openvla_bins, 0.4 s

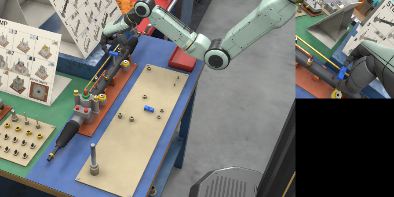R -145 -202 1657, -4 73 68, -96 -23 18, 31, tips 20 22 148, 20 90 150, 8 52 89, -13 48 80. Camera 2034, 5 -73 -68

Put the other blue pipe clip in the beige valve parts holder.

128 130 129 128 128 128 62 128 130 128 128 125 128 128 128 128 128 128 128
